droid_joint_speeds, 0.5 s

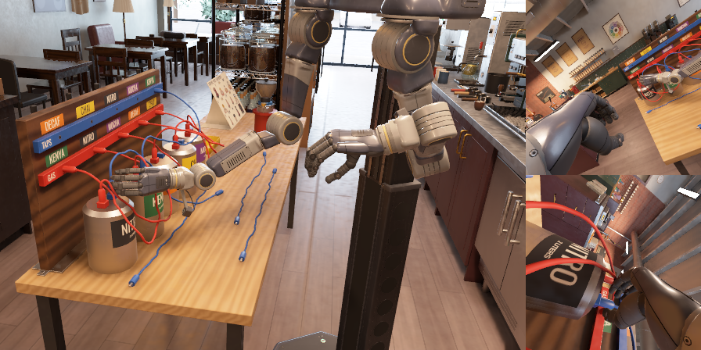R joints -8 17 1 46 0 32 -77, 660 -172 229, 87 -49 -7, 49 84 22, 28, tips 15 26 125, 21 70 125, 5 68 124, -13 68 121, -27 70 109. L joints -5 -25 67 129 89 -93 -57, 287 268 398, 37 -31 -88, -78 41 -47, 27, tips 15 -26 124, 21 -67 125, 4 -68 125, -13 -68 121, -27 -70 109. Torso joints 825. Base. Camera 743 1010 734, -37 -85 -37, -92 38 4

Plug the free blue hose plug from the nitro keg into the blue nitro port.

[-0.21, -0.49, 0.07, 1.16, 0.29, -0.90, -0.15, 0.73, 0.000, 0.000, 0.000, -0.001, -0.004, 0.002, -0.002, -0.005, 0.001, 0.000, 0.000, 0.000, 0.000, 0.000, 0.000, 0.00, 0.00, 0.00, 0.00, -0.01, 0.00, 0.00, 0.72, 0.000, 0.000, 0.000, 0.000, 0.000, 0.000, 0.000, 0.000, 0.000, 0.000, 0.000, 0.000, 0.000, 0.000, 0.000, 0.000, 0.000, 0.000, 0.000]
